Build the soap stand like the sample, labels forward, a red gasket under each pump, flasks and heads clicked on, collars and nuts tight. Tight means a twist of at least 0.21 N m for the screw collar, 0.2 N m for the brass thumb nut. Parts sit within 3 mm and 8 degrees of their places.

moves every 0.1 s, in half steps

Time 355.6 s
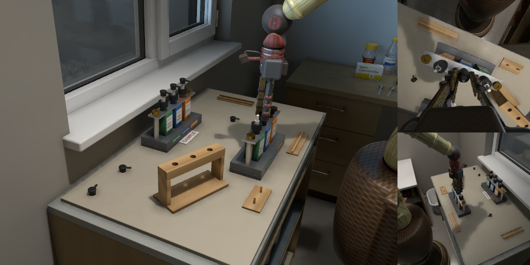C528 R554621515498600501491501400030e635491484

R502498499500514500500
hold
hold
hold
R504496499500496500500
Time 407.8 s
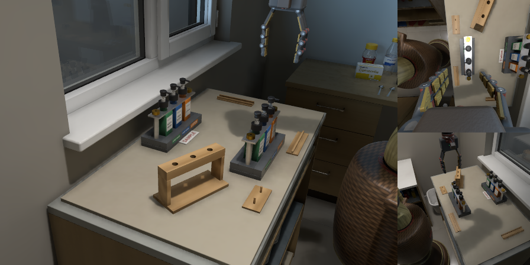C528 R561574512499600500411499545089e657485476

hold
hold
hold
hold
R504498499
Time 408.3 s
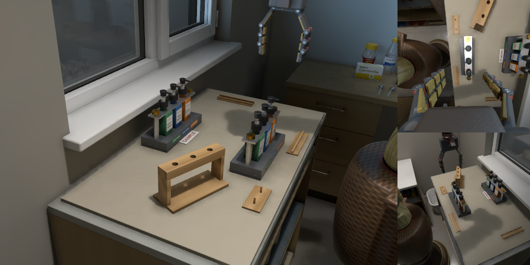C528 R561574512499600500411499545100e657485476

hold
hold
hold
hold
hold
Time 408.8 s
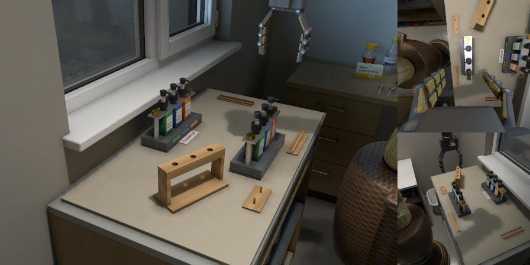C528 R561574512499600500411499545100e657485476

done
